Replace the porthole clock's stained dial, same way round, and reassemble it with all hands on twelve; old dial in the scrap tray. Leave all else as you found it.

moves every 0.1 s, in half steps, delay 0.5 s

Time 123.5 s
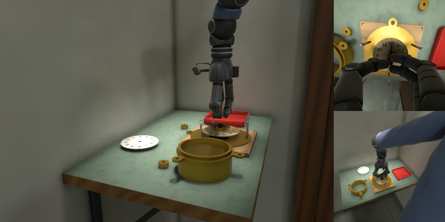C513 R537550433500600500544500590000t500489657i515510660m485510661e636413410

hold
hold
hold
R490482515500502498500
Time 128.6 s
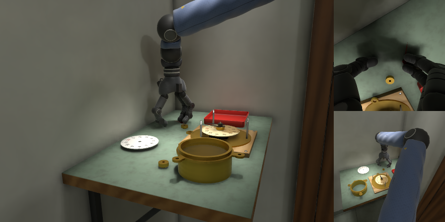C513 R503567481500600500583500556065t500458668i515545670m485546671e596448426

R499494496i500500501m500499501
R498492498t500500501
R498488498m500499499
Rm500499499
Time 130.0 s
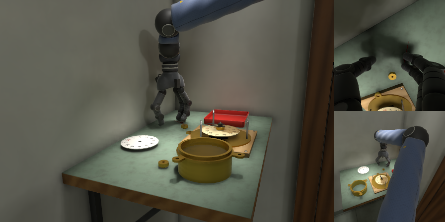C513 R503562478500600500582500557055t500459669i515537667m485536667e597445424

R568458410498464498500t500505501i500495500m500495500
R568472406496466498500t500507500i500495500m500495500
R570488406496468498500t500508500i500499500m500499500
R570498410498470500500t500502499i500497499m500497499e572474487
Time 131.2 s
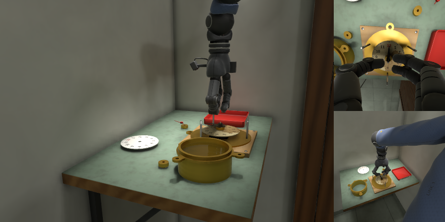C513 R537550434499600501544500590014t500480659i515516660m485516660e640421417

hold
hold
R499506496
R499516496
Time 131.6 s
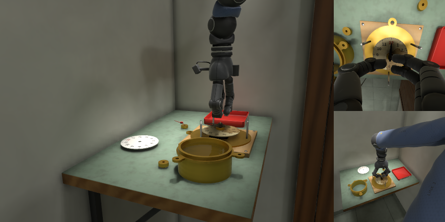C513 R537550433500600500544500590011t500482658i515515660m485515660e639421417

R498522498
R498520498
R501518496
R501516496
R498512498
R498508498
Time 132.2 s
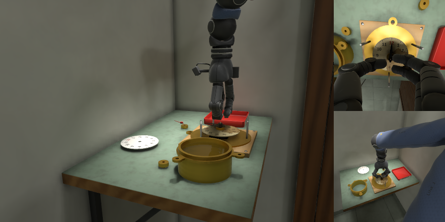C513 R537553433500600500544500590012t500482658i515516660m485516660e639423418

hold
hold
Rt500504500i500496500m500496500
Rt500505500i500495500m500495500
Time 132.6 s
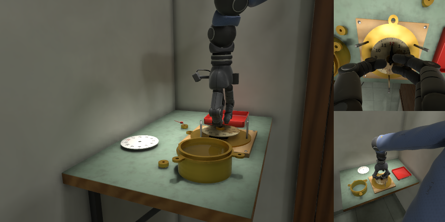C513 R537557433500600500544500590012t500482658i515516660m485516660e638425420

Ri500495500m500495500
Rt500504501i500500499m500500499
Rt500500499i500498499m500498499
Rt500501498i500497498m500497498
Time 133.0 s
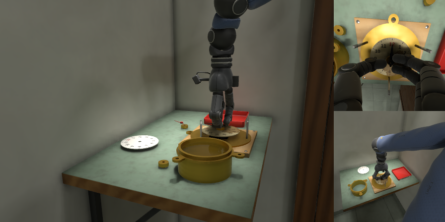C513 R537558433500600500544500590010t500483658i515516660m485516660e638426420

R498498498t500501498i500496499m500496499
R498494498
R498488498
R498486498
R498484498t500502500i500497499
R498480498t500502500i500496498m500497498
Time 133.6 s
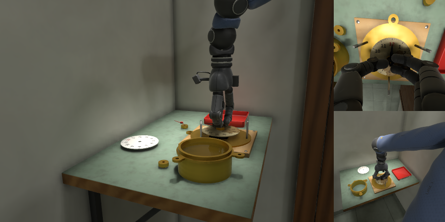C513 R537558433500600500544500590004t500487658i515513660m485513660e638426420

R498482498i500497499
R498486498
R498486498
R500484498
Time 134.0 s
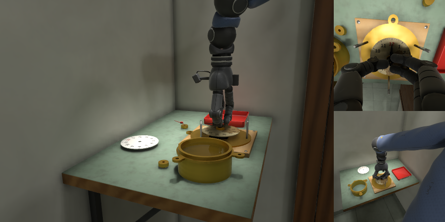C513 R537557433500600500544500590001t500488657i515512660m485511660e638425419

R500482498
R500480498
R498480498
R498486498
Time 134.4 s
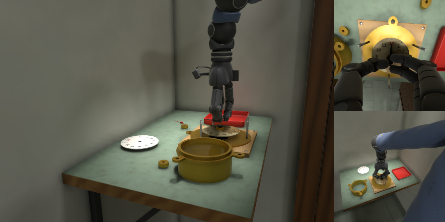C513 R537553433500600500544500590001t500488658i515511661m485511660e639423418

hold
hold
hold
hold
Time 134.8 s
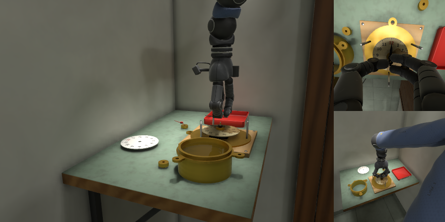C513 R537550433500600500544500590001t500488658i515511661m485511660e640422417

R476488511500522500500e482504502
R455480524500550500500e461510507
R437482532500576500500e450522516
R435488536500594500500e447534521
R439498535500602500500e448542526
R446506531502604500500e452546526
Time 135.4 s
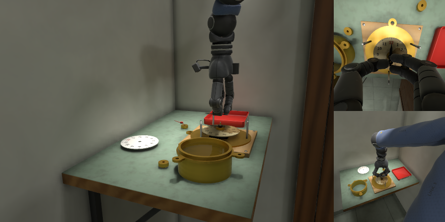C513 R537549433500600500545500589001t500488658i515511661m485511660e638421417

R450516528502602500500
R452526526502604500500
R455532524502606500500
R457538521502604500500
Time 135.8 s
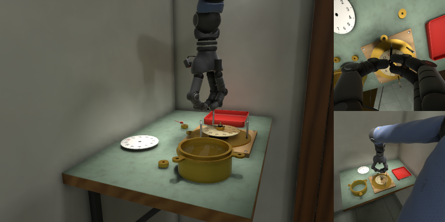C513 R524546441500600499587500550001t500488658i515511661m485511660e628427420

R459540523502604500500e459562525
R459542523502602500500e457560521
R457546523502602500500e455566521
R457552523502600500500e453568518
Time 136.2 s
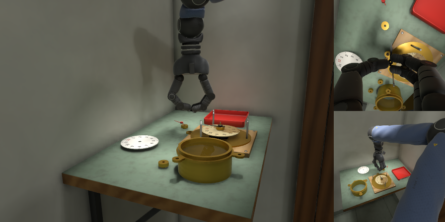C513 R513551448500600499595500468001t500488658i515511661m485511660e618438426

R463546520502578500500e457538505
R474536513502552500500e463504491
R485520504502524500500e475488489
R494512499e489490493
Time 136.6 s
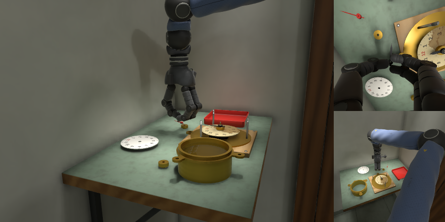C513 R506560453500600500555499417001t500488658i515511661m485511660e610451431

R498506500500500502500e496498498
hold
hold
hold
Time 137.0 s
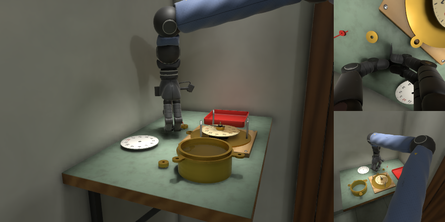C513 R499569457501600500509500400001t500488658i515511661m485511660e602454430

R500498500t500502499i500499499m500498499
R500498502t500501500m500499500
R499498504t500499500i500501500m500501500
R498498504
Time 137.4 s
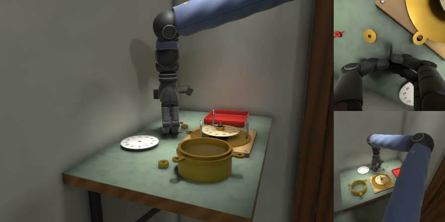C513 R499570457500600500508500400001t500488658i515511661m485511660e602453430

R498498504t500497500i500502500m500502500
R499498504t500499500i500501500m500501500
R499496504t500495500i500506500m500506500
R499496506t500496500i500506500
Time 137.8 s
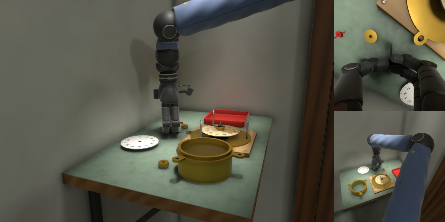C513 R499570458500600500508500400001t500488658i515512661m485512661e602453430

R498498504t500489500i500514499m500514499
R498498504t500497500i500507499m500507499
R498498504t500491501i500513499m500513499
R499498504t500496501i500507500m500507500
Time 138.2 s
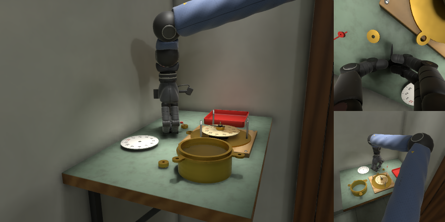C513 R499570459500600500508500400006t500485658i515514660m485514660e602453430

R499498504t500491501i500511499m500511499
R499498504t500495500i500507500
R498498504t500493500i500508500m500509500
R497496506t500494500i500506500m500507500
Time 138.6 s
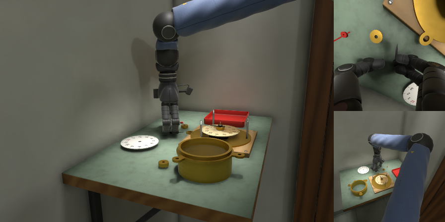C513 R498570461500600500508500400026t500477658i515526660m485525660e601454430

R497494506t500494502i500504502m500506502
R499492504t500497501i500499503m500500503
R499490504t500496505i500499506m500498506
R499486504i500499506m500498506
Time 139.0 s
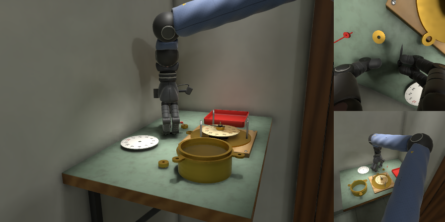C513 R498570462500600500508500400045t500469658i515536659m485536659e601454430

R499486504t500495508i500502507m500501507
R498486504t500498503i500501504m500501504
R497486506t500496507i500504507m500503507
R497486506t500498503i500502504m500502504
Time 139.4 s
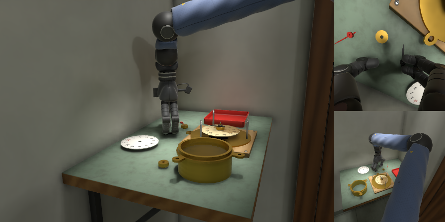C513 R498569463500600500508500400054t500463661i515539663m485540663e600453430

R499488504t500494508i500505508m500505508
R499488504
Rm500502504
R500492500i500500501
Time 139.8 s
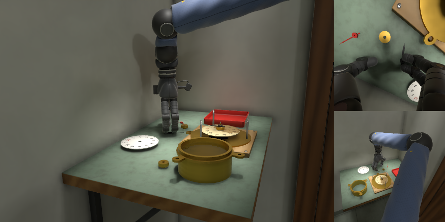C513 R498567465500600500508500400061t500458668i515542670m485542670e600452429

R500492498
R498488498
hold
hold
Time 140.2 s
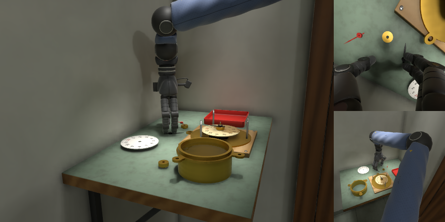C513 R498565466500600500508500400073t500452676i515547678m485547678e600452429

hold
R501470496500486500500t500504494i500496494m500496494
R502438496500468500500t500509489i500488482m500488482
R505412493500440500500t500512483i500488483m500489483e494432465
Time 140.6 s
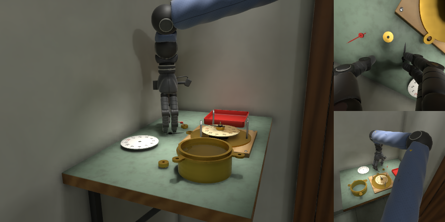C513 R498564466500600500508500400072t500452676i515547678m485547678e600451428

R510406487500414500500t500511488i500490489m500490489
R528420471502400500500i500490497m500490497
R548448458500398500500t500503498i500489499m500488499
R561472449500396500500t500502500i500488500m500488500
